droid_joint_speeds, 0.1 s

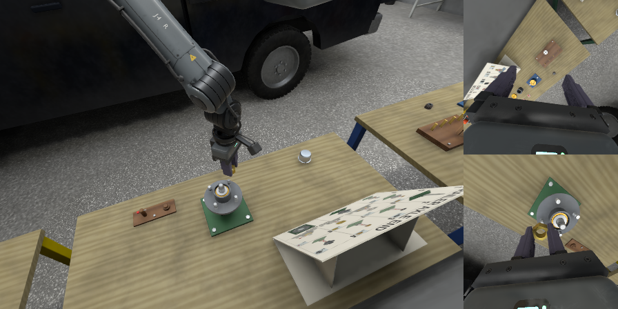R joints 46 98 -96 122 -43 -18 -104, 195 -476 199, 0 0 -100, 49 -87 0, 28. L joints -25 136 32 94 -69 39 -124, 518 386 634, 18 -10 -98, -94 -31 -14, 94. Torso joints 614. Base. Camera 545 -673 696, -58 34 -74, 58 81 -8

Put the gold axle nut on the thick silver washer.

[-0.04, -0.01, 0.08, -0.38, 0.04, 0.25, -0.71, 0.86, 0.00, 0.00, 0.00, -0.01, 0.00, 0.00, -0.01, 0.00, 0.001, 0.000, 0.000, 0.00]
